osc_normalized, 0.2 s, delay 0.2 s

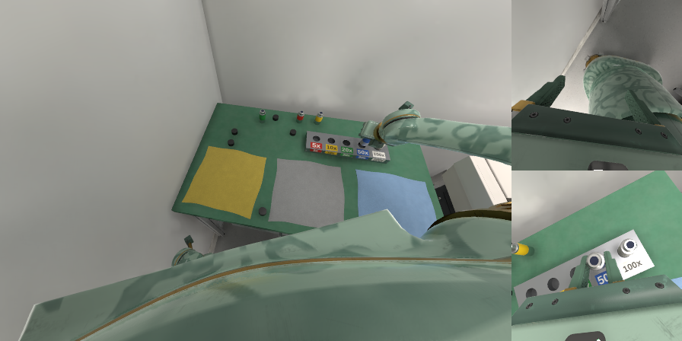R 432 -530 848, 45 -36 -82, -62 -78 0, 27. L 178 183 560, 0 1 -100, 0 -100 -1, 110. Base. Camera 130 -16 1351, 46 -12 -88, -24 -97 0

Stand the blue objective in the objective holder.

[0.001, -0.001, -0.026, 0.000, 0.000, 0.000, 0.65, 0.000, 0.000, 0.000, 0.000, 0.000, 0.000, -1.00, 0.000, 0.000, 0.000]
